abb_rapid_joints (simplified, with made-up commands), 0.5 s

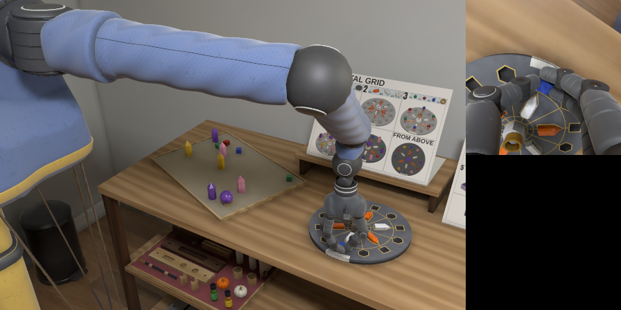R joints 83 72 -121 95 -54 -5 -9, 589 -643 41, -1 0 -100, -51 86 1, 5, tips 0 -16 176, 15 4 176, -15 19 178. Torso joints 901. Base. Camera -411 -1238 981, 62 62 -48, 68 -73 -7
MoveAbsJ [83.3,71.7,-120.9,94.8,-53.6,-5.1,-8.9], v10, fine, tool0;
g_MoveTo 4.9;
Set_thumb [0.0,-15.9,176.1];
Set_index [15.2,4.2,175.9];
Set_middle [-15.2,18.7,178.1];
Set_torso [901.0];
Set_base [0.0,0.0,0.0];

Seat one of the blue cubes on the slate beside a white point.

MoveAbsJ [82.8,71.5,-120.9,94.4,-53.2,-5.0,-9.0], v10, fine, tool0;
g_MoveTo 0.0;
Set_thumb [0.0,-10.2,174.0];
Set_index [15.2,4.4,175.5];
Set_middle [-15.2,9.2,175.2];
